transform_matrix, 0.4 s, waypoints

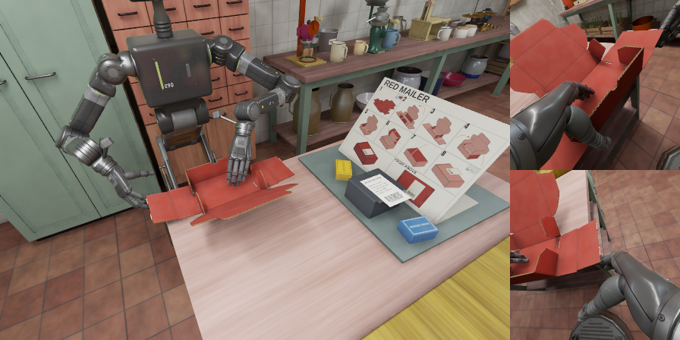R 416 -225 838, -5 81 -59, 88 -24 -40, 96, tips 15 -12 123, 21 105 125, 4 106 125, -12 107 121, -28 103 103. L 469 53 838, -8 -22 -97, -87 48 -4, 96, tips 16 8 123, 21 -106 124, 4 -106 125, -12 -107 121, -28 -105 102. Base. Camera 1175 -182 1430, -71 33 -62, 45 89 -4
right matrix: 0.463 0.885 -0.046 0.416 0.537 -0.239 0.809 -0.225 0.705 -0.400 -0.586 0.838; gripper: 0.096; thumb: 0.015 -0.012 0.123; index: 0.021 0.105 0.125; middle: 0.004 0.106 0.125; ring: -0.012 0.107 0.121; little: -0.028 0.103 0.103
left matrix: -0.479 -0.874 -0.079 0.469 -0.848 0.484 -0.216 0.053 0.227 -0.037 -0.973 0.838; gripper: 0.096; thumb: 0.016 0.008 0.123; index: 0.021 -0.106 0.124; middle: 0.004 -0.106 0.125; ring: -0.012 -0.107 0.121; little: -0.028 -0.105 0.102
base: 0.000 0.000 0.000

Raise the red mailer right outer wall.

right matrix: 0.258 0.960 -0.108 0.423 0.615 -0.077 0.785 -0.220 0.745 -0.269 -0.610 0.874; thumb: 0.015 -0.012 0.122; index: 0.022 0.107 0.124; middle: 0.004 0.107 0.125; ring: -0.012 0.107 0.122; little: -0.029 0.104 0.103
left matrix: -0.462 -0.871 -0.165 0.460 -0.854 0.488 -0.183 0.055 0.240 0.056 -0.969 0.816; gripper: 0.084; thumb: 0.015 0.008 0.123; index: 0.021 -0.107 0.124; middle: 0.004 -0.086 0.128
